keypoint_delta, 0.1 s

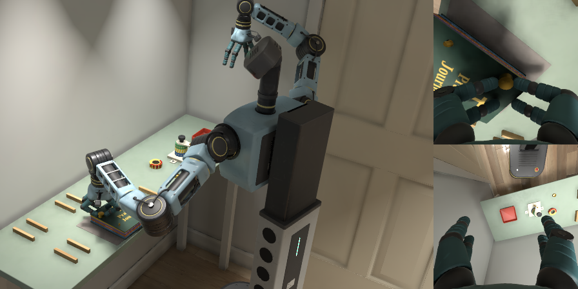R 148 688 1981, 0 100 0, -69 0 -72, 112, tips 19 -66 131, 19 66 131, -19 66 131, -19 -66 131. L -303 1073 1421, 0 100 9, -100 0 -8, 18, tips 19 17 110, 19 -17 110, -19 -16 109, -19 16 109. Base. Camera 1104, 4 48 88, 100 -8 0

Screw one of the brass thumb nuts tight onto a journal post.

R499500500501500500501500500t500500500i500500500m500500500r500500500 L500501500495500500504500501t500500499i500500499m500505500r500495500 B500500500
